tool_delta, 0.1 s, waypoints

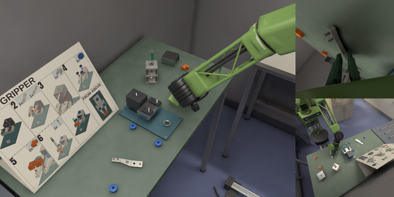R 113 830 815, -1 73 69, -58 56 -59, 16. Base. Camera 844, -1 73 68, 100 1 0

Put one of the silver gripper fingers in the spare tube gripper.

R497507494500500501500 B500500500
